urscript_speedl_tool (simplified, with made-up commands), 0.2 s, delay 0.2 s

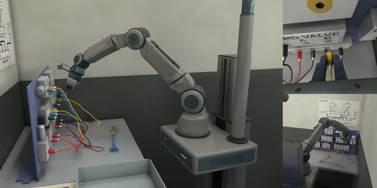R -424 345 1371, -48 87 -12, -22 1 97, 14. Base. Camera 555, 0 23 97, 100 1 0

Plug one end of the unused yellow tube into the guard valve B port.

speedl(in_tool([0.042, 0.000, 0.024, 0.00, 0.00, 0.00]), a=5)
rq_move(254)
set_base([0.000, 0.000, 0.00])
